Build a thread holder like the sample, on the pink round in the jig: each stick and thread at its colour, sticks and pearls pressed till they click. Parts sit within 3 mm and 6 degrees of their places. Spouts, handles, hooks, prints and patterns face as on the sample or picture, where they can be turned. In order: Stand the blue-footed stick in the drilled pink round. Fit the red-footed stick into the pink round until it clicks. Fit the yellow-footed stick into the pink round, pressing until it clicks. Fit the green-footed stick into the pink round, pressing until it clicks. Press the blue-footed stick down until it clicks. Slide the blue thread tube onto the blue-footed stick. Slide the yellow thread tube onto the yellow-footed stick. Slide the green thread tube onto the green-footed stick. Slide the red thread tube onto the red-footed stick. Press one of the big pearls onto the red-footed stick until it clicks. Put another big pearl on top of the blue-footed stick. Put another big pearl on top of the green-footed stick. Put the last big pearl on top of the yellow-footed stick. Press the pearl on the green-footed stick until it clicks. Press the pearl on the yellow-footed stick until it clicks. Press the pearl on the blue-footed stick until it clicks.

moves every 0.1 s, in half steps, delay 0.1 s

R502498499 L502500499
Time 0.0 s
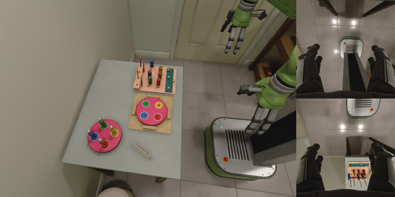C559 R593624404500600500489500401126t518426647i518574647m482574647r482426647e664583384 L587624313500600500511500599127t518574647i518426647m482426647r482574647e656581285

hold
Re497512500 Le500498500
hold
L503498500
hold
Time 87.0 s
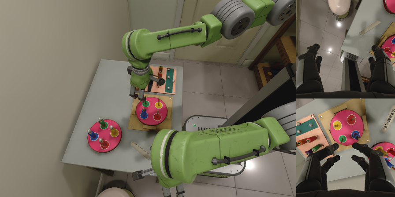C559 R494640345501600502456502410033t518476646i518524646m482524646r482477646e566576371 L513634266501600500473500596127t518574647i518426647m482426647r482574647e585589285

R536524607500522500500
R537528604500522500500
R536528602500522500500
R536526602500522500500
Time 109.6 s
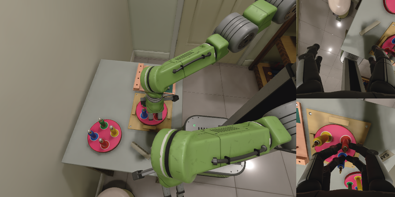C559 R506659327501600503509502400013t518485646i518514646m482507644r482493644e571585364 L513634266501600500473500596127t518574647i518426647m482426647r482574647e585588285

R501500502t500499500i500501500m500501500r500499500
Rt500499500i500501500m500502500r500498500
Rt500498500i500502500m500503500r500497500
R503496500t500494500i500506500m500508501r500492501
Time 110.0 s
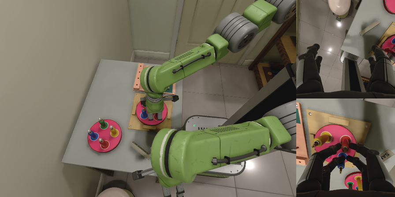C559 R506659327501600503509503400017t518483646i518516646m482509644r482492644e571585364 L513634266501600500473500596127t518574647i518426647m482426647r482574647e585588285

R503478500t500492500i500509500m500512502r500488502
R502458503t500495500i500506500m500511502r500489502
R505438507500500503500m500508501r500492501
R508430514498500504500m500505501r500495501
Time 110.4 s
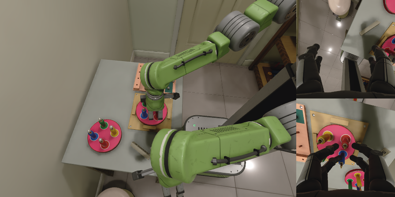C559 R506654327501600503509502400031t518476646i518523646m482520646r482480646e572583364 L512634266501600500473500596127t518574647i518426647m482426647r482574647e585588285

R517430537499500508500
R528442566498502514500e561514548
R535470588498504518500e581532558
R541500599499504520500e588538562
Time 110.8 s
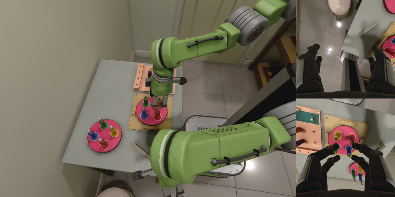C559 R510640339490599500507501400031t518476646i518524646m482523646r482477647e585585374 L513634266501600500473500596127t518574647i518426647m482426647r482574647e585588285

R541520599499502520500
R538530595498502521500
R537544589498504521500
R535556581498504521500
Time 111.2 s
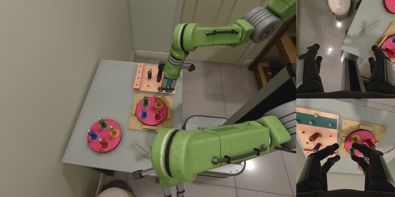C559 R517645357477597499506500400031t518476646i518524646m482523646r482477647e601591383 L513634266501600500473500596127t518574647i518426647m482426647r482574647e585588285

R529568565501504522500
R522574548501504522500
R515564528499502520500
R511546512498502518500
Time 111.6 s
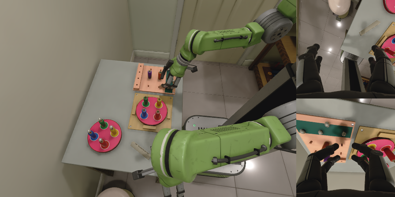C559 R522659370462593499503500400031t518476646i518524646m482523646r482477647e618597390 L513634266501600500473500596127t518574647i518426647m482426647r482574647e585588285

R504524502
hold
R502500499
hold
hold
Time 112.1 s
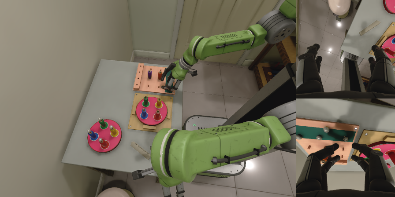C559 R522663370457590499502500400031t518476646i518524646m482523646r482477647e624599391 L512634266501600500473500596127t518574647i518426647m482426647r482574647e585588285

hold
R502510499501500502500
R502522499
R502528499
R502524499500502500500
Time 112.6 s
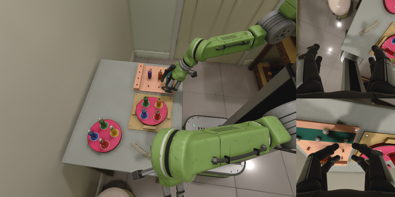C559 R522666370456590499502500400031t518476646i518524646m482523646r482477647e623599391 L513634266501600500473500596127t518574647i518426647m482426647r482574647e585588285

R502512499
hold
hold
Ri500500501
hold
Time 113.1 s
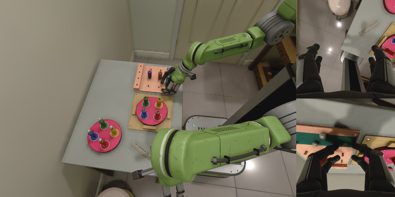C559 R522669370456590499501500400031t518476646i518523647m482523646r482477647e623600391 L513634266501600500473500596127t518574647i518426647m482426647r482574647e585588285

R504500502t500505500i500496500m500495500r500506500
R507500503t500510500i500490500m500489500r500511500
Rt500511500i500488500m500488500r500511500
Rt500502500i500496499m500496499r500504499
Rt500507498i500489496m500490496r500511496
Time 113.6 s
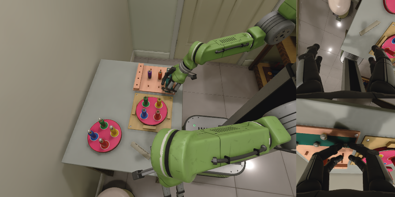C559 R523669370456590499501500400012t518486646i518514647m482513646r482487647e623600391 L513634266501600500473500596127t518574647i518426647m482426647r482574647e585588285

Rt500512495i500483492m500483492r500518492
Rt500514494i500480492m500481492r500520491
Rt500508497i500489496m500493497r500507497
Ri500489496m500493497r500507497
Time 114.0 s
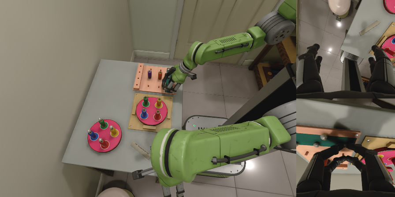C559 R523669370456590500501500400006t518488645i518510645m482506643r482495643e623600391 L513634266501600500473500596127t518574647i518426647m482426647r482574647e585588285

Ri500488495
Rt500509497m500492497r500508497
Rt500510496i500487495m500491497r500509496
R503484500r500510496
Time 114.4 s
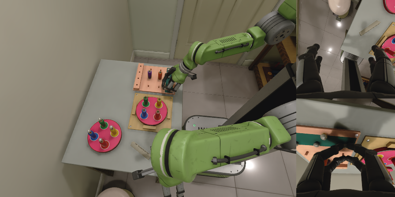C559 R523669370456590500501500400006t518488646i518511645m482506644r482494644e623600391 L513634266501600500473500596127t518574647i518426647m482426647r482574647e585588285

R502458499i500485494m500490495
R496430488t500508497i500488496m500493497r500508497
R490410473t500505498i500494498m500498499r500503499
R481408450
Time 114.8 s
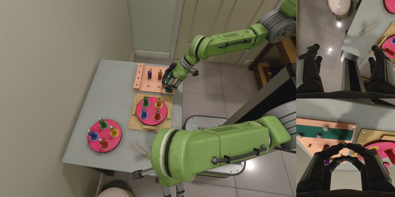C559 R522656367456590500501500400006t518488646i518511646m482506644r482494644e623597391 L513634266501600500473500596127t518574647i518426647m482426647r482574647e585588285

R474426425i500493497r500503499
R466450407
R463472396
R461484393
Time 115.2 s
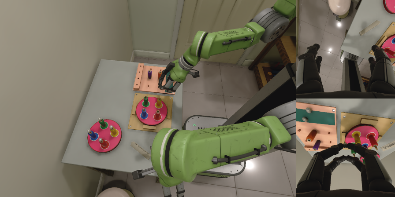C559 R515644349456590500501501400007t518488646i518511646m482507644r482494645e609595386 L513634266501600500473500596127t518574647i518426647m482426647r482574647e585588285

R464492393
R470494409t500505498
R479494432498498501500
R488496462
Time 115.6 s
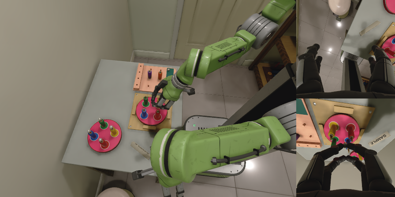C559 R508643331456590500501501400007t518488646i518511646m482507644r482494645e599594378 L512634266501600500473500596127t518574647i518426647m482426647r482574647e585588285

R497498485
hold
hold
hold
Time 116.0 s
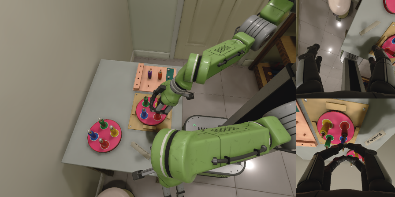C559 R507643327456590499502500400007t518488646i518511646m482507644r482494645e595593375 L513634266501600500473500596127t518574647i518426647m482426647r482574647e585588285

hold
R501508504
R499518506
R500518503
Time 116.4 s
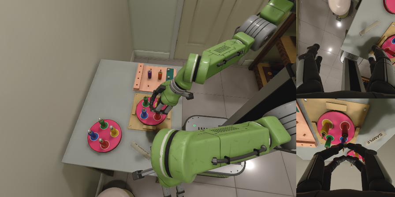C559 R507644328456590499502500400007t518488646i518511646m482507644r482494645e596593375 L513634266501600500473500596127t518574647i518426647m482426647r482574647e585588285

R501514502
R503512500
R503512500
R505514504
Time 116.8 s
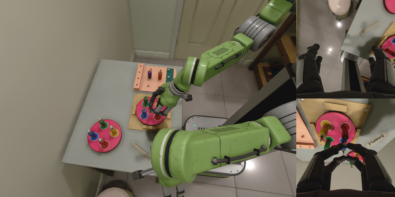C559 R506647327456590499502500400007t518488646i518511646m482507644r482494645e595594375 L513634266501600500473500596127t518574647i518426647m482426647r482574647e585588285

R506518505t500506498i500490496m500494498r500505498
Rt500506498r500506497
Ri500490496
hold
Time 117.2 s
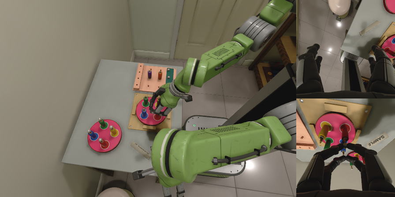C559 R507648328456590499502500400006t518488646i518510645m482507644r482494644e596595375 L513634266501600500473500596127t518574647i518426647m482426647r482574647e585588285

hold
R504512502
hold
Rt501507498
R503512505
R503516505
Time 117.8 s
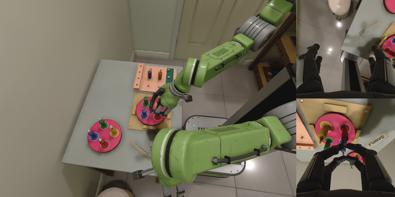C559 R507648327456590499502500400006t518488646i518510645m482507644r482494644e596595375 L513634266501600500473500596127t518574647i518426647m482426647r482574647e585588285

R505520504
R505520504
hold
Rt501508497i499489496m500493497r500507497
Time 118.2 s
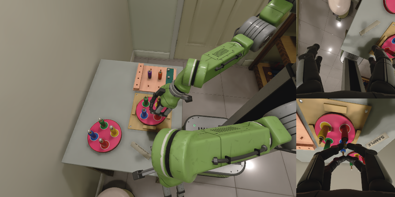C559 R507651328456590499502500400002t518490646i518508644m482507644r482494644e596595375 L513634266501600500473500596127t518574647i518426647m482426647r482574647e585588285

R500498503500500500500t500506497i499492497m500490496r500510496
Rt500506497i500492497m500489495r500511495
R504498502t500507497i500491497m500488495r500512495
Rt500498502i500505503m500502502r500498502
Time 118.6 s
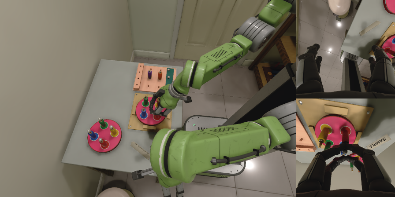C559 R507651328456590499502500400000t519494644i518504643m482506644r482495644e596595375 L512634266501600500473500596127t518574647i518426647m482426647r482574647e585588285

Rt500501502i500501503m500499502r500501502
Rt500492501i500511502m500510501r500490501
Rt500486500i500515501m500514500r500485500
R501498502
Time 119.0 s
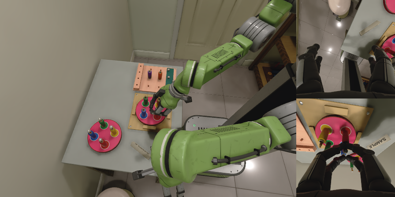C559 R507651328456590499502500400001t519491647i518508646m482508646r482492647e596595375 L513634266501600500473500596127t518574647i518426647m482426647r482574647e585588285

hold
Ri500504500
hold
Rm500501500
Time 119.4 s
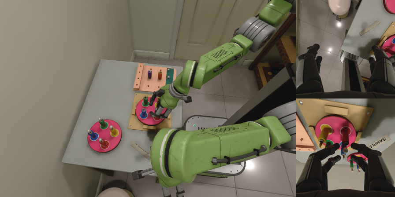C559 R507651328456590499502500400027t519478646i518522647m482521646r482478646e596595375 L513634266501600500473500596127t518574647i518426647m482426647r482574647e585588285

hold
R500496503
R498492501
R496486501
R496486501
R497488500
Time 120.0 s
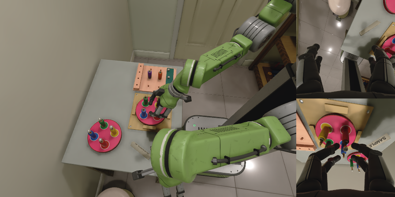C559 R506649328456590500502500400028t519478646i518522646m482522646r482478646e595594375 L513634266501600500473500596127t518574647i518426647m482426647r482574647e585588285

hold
hold
hold
R500498503t500505500i500495500m500496500r500505500
R498496504
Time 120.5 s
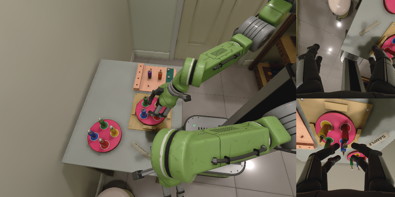C559 R506648328456590499502500400028t519478646i518522646m482522646r482478646e595594375 L513634266501600500473500596127t518574647i518426647m482426647r482574647e585588285

R498496504498500501500t500505500i500495500m500496500
Rt500505500i500495500m500496500r500505500
Rt500505500i500495500m500496500r500505500
Rt500505500i500495500m500496500
